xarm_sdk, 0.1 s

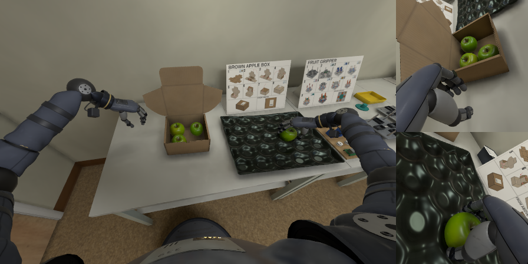R 516 -551 47, 5 6 -100, 64 76 8, 71, tips 16 8 125, 21 94 127, 4 94 125, -12 93 122, -28 94 107. L 573 219 170, 0 0 -100, -34 94 0, 30, tips 15 -24 125, 21 -69 125, 4 -70 125, -13 -71 122, -28 -72 109. Camera 127 -9 608, 64 -7 -77, -12 -99 0
right.set_servo_cartesian([515.6, -550.5, 47.5, 175.3, 0.0, 139.9])
right.set_gripper_position(630)
right.move_thumb(16.2, 8.0, 125.3)
right.move_index(21.0, 94.1, 127.5)
right.move_middle(3.6, 94.1, 125.5)
right.move_ring(-12.4, 92.6, 121.6)
right.move_little(-27.8, 94.3, 107.2)
left.set_servo_cartesian([572.9, 219.4, 170.1, -179.7, 0.1, -159.8])
left.set_gripper_position(269)
left.move_thumb(14.6, -24.2, 124.8)
left.move_index(20.6, -69.4, 125.3)
left.move_middle(4.5, -69.6, 125.0)
left.move_ring(-12.8, -70.8, 121.6)
left.move_little(-27.6, -72.3, 109.3)

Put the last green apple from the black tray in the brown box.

right.set_servo_cartesian([515.9, -550.1, 47.8, 175.3, 0.0, 139.9])
right.set_gripper_position(497)
right.move_thumb(15.9, 21.0, 124.8)
right.move_index(21.0, 90.0, 128.4)
right.move_middle(4.6, 79.5, 124.4)
right.move_ring(-12.4, 90.9, 121.6)
right.move_little(-27.6, 93.1, 108.0)
left.set_servo_cartesian([572.9, 219.6, 170.0, -179.7, 0.1, -159.8])
left.set_gripper_position(264)
left.move_thumb(14.8, -24.2, 124.8)
left.move_index(20.6, -69.5, 125.4)
left.move_middle(4.5, -69.7, 125.0)
left.move_little(-27.8, -72.0, 109.2)
